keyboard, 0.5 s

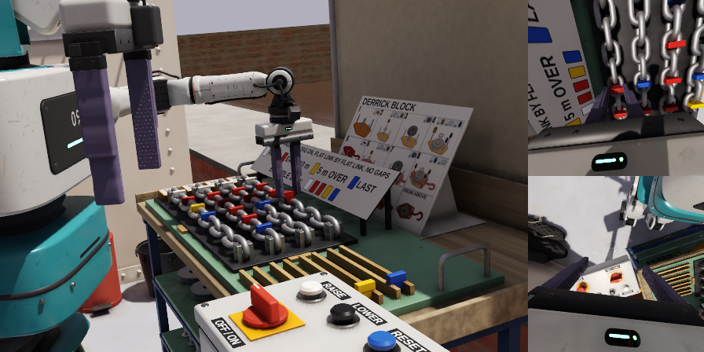R -143 126 572, 0 100 0, 7 0 100, 128. L 30 369 1353, 0 100 0, -91 0 -41, 33. Base. Camera 454, -2 24 97, 100 8 0

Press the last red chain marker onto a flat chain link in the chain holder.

L> d1 f26 x32
